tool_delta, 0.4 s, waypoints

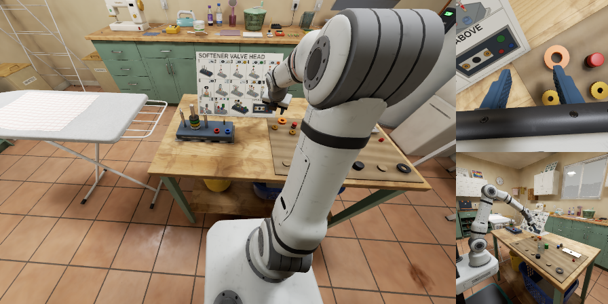R 228 438 620, 25 87 44, 87 0 -49, 54. Base. Camera 527, 0 77 63, 100 0 0

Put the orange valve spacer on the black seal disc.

R527536529496500505500
